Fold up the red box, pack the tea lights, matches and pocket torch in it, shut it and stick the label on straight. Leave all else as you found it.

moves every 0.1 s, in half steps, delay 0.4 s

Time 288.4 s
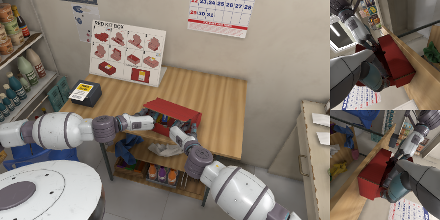C547 R527701419543526586410500545001t521536653i530556652m506559652e605680278 L486702435528526592404503529000t522461653i530441654m506443653e333688384

Rt501495500i501515502m500510501 Lt502488496i499506497m500501499
Rt500492500i501523501m500516501 Lt502487496i499507497
Rt500489500i500521500m500517501 Lt502489497i500506498
Rt500490500i499518500m500516501 Lt502491498i500505499m500501500
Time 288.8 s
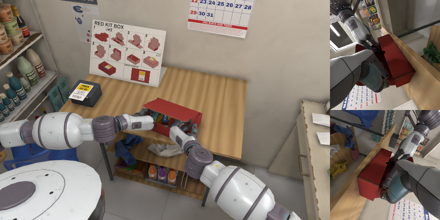C547 R527702419543526586411501545006t522534653i530559654m506563652e605680278 L486702435528526592404502528000t522461653i530441653m506441654e333688384

Rt500491500i499513500m500514501 Lt502490498
Rt500491500i500512500m500513501 Lt502488497i499505498m500502499
Rt500493500i500510500m500510500 Lt503486496i500505498
Rt500496500i500506500 Lt503485496m501503499
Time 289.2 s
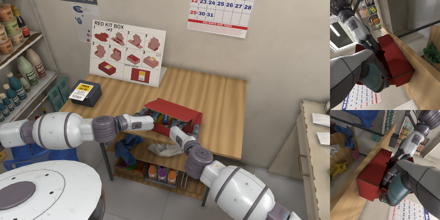C547 R527702419543526586411501545041t522522653i530584654m506584654e605680278 L487702435528526592404502529000t522461653i530443653m506441654e333688384

Rt500499500 Lt503487496m501502499
Rt500501500 Lt503486496
Rt500503500
hold
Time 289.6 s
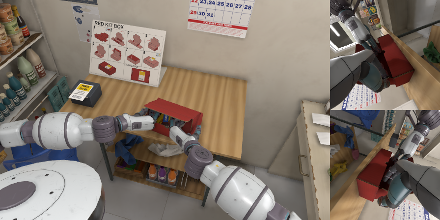C547 R528702419543526586411501545060t521515653i530595654m506595654e605680278 L487702435528526592404502528000t522461653i530443653m506441654e333688384

Rt500503500
Rt500503500
R503500499t500503500
R505500498
R506500497
R506498489
R490486459
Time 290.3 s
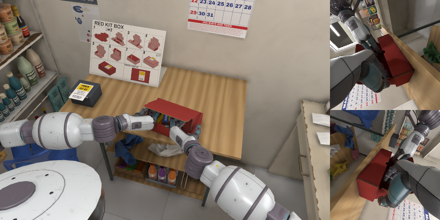C547 R528702419543526586411501545056t522519653i530596654m506596654e605680278 L486702435528526592404502528000t522461653i530443653m506441654e333688384

R478474425496500503500e511474458
R506470412487500507500e519446431
R546470422477502513500e520428411
R567468447471502516500e517424416 Lt503490497i499503498m500502499
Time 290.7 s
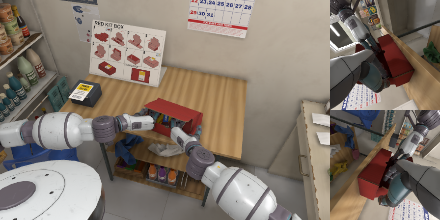C547 R528701415543526586411501545055t522520653i530596654m506596654e606679275 L487702435528526592404502529000t522461653i530443653m506441654e333688384

R565464471468502517500 Lt504488497i499504498
R557462487466504518500 Lt504490497i499502499
R548458494465504520500 Lt504487496i500502499
R533454497463504519500 Lt504489497i500501500m500501500
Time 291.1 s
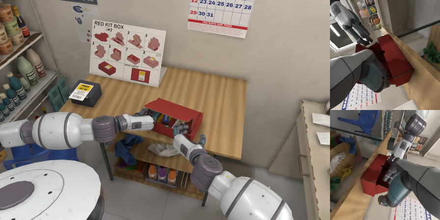C547 R534695399542540582411500545055t522520653i530596654m506596654e610666259 L487702435528526592404502529000t522461653i530443653m506441654e333688384

R521452500464504517500
R509450500463504514500
R505450503463504514500
R504450502463504514500 Lt504488497i500503499m500502499
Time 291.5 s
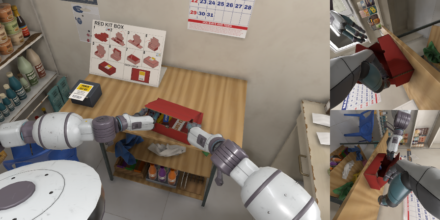C547 R543687396536564568412500547055t522520653i530596654m506596654e610658255 L487702435528526592404502529000t522462653i529444653m506441654e333688384

R504452502463504514500 Lt504486496i500504498m500503498
R497454505462502512500 Lt504485496i500505498
R487460511462502512500e488470575
R467470523463502514500e481476592 Li499507497
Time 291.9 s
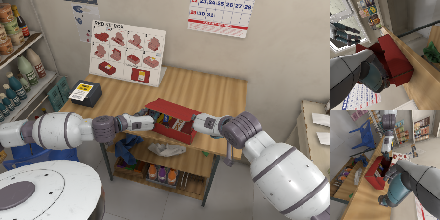C547 R544677394528585545413503549055t522520653i530596654m506596654e610654265 L487702435528526593404502528000t522461653i529443653m506440654e333688384

R446482535463502514500e474478604 L500500500t504489497i499506498
R429496544463502514500 Lt504490498i500504498
R418494552464500513500 Lt503491498m500502499
R415500550464500513500 Li500502499
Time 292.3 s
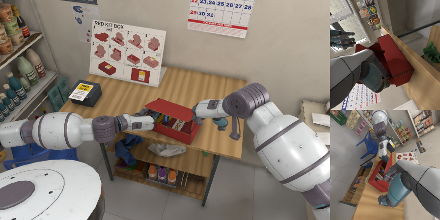C547 R541670395521595524413507548055t522520653i530596654m506596654e607648280 L487702435528525593404502528000t522461653i530442653m506440654e333688384

R415502550466500514500e445492613 Lt504487497i500502499
R417506549467500514500e444496602 Lt504488497
R421510546468500513500e441500593 Lt504487496m500503499
R447526531479500509500e462512559 Lt504485496i499503499
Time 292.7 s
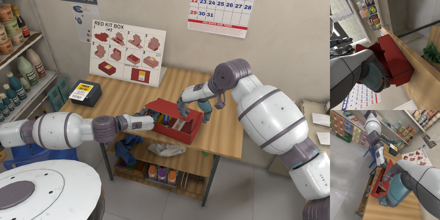C547 R522669405510599495412511546055t522520653i530596654m506596654e598646305 L487702435528526592404502528000t522462653i530444652m506440654e333688384

R475536514491500504500e487518520 Lt504487497
R498532499e500514500 Lt504489497i500502499
R503510499 Lt504488496i500504498
Lt503489497i500503498
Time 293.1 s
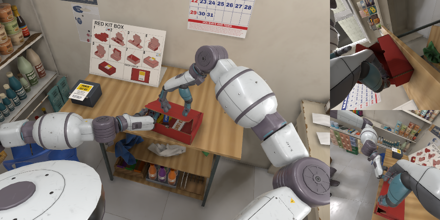C547 R508673412502597476411512543055t522520653i530596654m506596654e587646324 L486702435528526592404502528000t522461653i529443653m506440654e333688384

Lt503489497i500501499
Lm501502499
hold
hold
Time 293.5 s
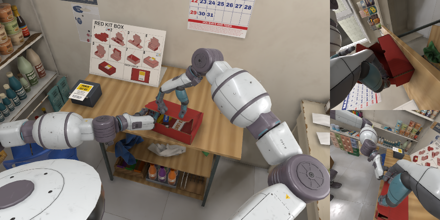C547 R508675412501597476411512543055t522520653i530596654m506596654e587648324 L487702435528526592404502528000t523462653i529444652m506441654e333688383

R502502501
hold
Ri500500501
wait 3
Lt502494499m500501499
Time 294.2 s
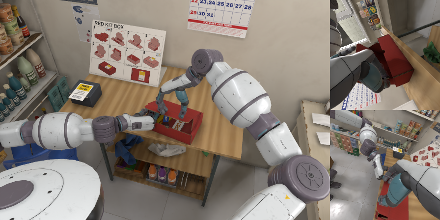C547 R508676412501597476411512543055t522520653i530596655m506596654e587648324 L487702435528526592404502528000t523462653i529444652m506441654e333688383

Lt500499500i500499500m500501500
Lt500501500m500499500
Ri499500499 Li500498501
Lt500500499m500498500
Lt500500499i500497501m500498500
Lt501504500i500494501m500495500
Lt500508500i500486501m500488500
Lt499509500i500472501m500482500
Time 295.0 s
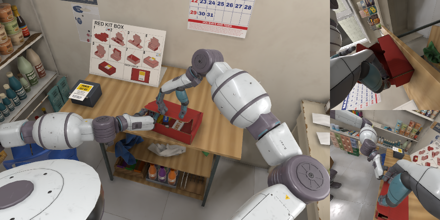C547 R508676412501597476411512543055t522520653i529596654m506596654e587648324 L487702435528526592404502528003t522464653i529442653m506439654e333688383

Lt499509500m500482500
Ri501500500 Lt499509500i500482500m500484500
Lt500510500i500489500m500487500
Lt500511500i500490500m499489500
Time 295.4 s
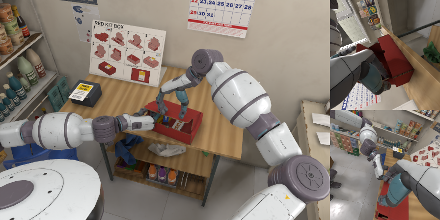C547 R508676412501597476411512543055t522520653i529596654m506596654e587648324 L487702435528526592404502528028t522473653i529424654m506424654e333688383

Li500493500m499492500
R500500500 Lt500503500
Ri500500501 Lt500499500
Lt500498500
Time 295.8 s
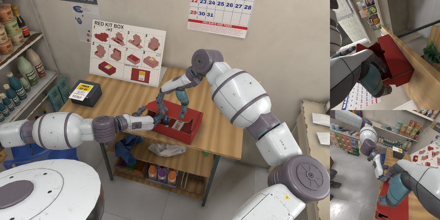C547 R508676412501597476411512543055t522520653i530596654m506596654e587648324 L487702435528526592404502528057t522485653i529407654m506407654e333688384

Lt500497500
hold
Lt500497500
Ri500501500 Lt500497500
L497500501t500497500
L494500503
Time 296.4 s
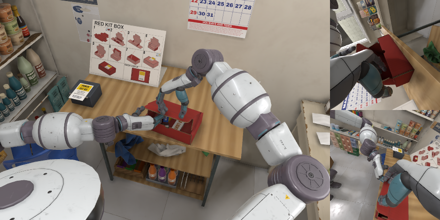C547 R508676412501597476411512543055t522520653i530595655m506596654e587648324 L487702435528526592404502528057t522482653i529405654m505404654e333688383

L489500503
Ri500501499 L483494484
L474482446
L453470435492500502500
Ri499501500 L425468462481500506500e428424478
L411466501470502509500e423392475
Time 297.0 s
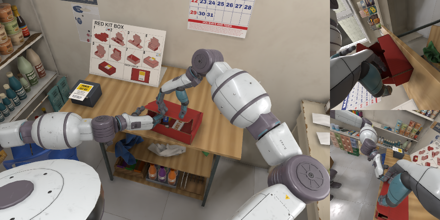C547 R508676412501597476411512543055t522520653i530595655m506596654e587648324 L485702435528526592404502528056t522481653i529405654m505404654e331687382

L422466524464502513500
L443462535461500513500
L461462543461498513500
L477466547462496512500
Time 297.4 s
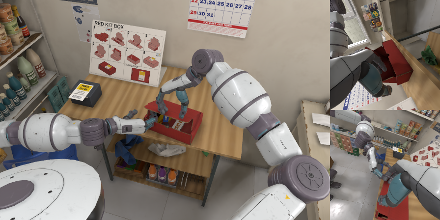C547 R508676412501597476411512543056t522520653i530596654m506596654e587649324 L473697426527534590404502528056t522480653i529405654m505404654e318675378

Ri501499501 L494474549464490513500
L507482551463486514500e548448537
L515486553465486515500
L517486554467486516500
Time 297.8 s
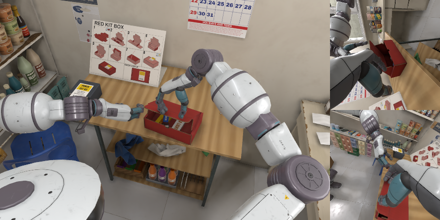C547 R508676412501597476411512543056t522520653i529597654m506596654e587648324 L462691432523558578404500528055t522480653i529405654m505404654e314656377

L518486552467484514500
L520488551467484514500
L525492552469484515500e580472538
R500508496502500501500 L539496546469484515500e597468540
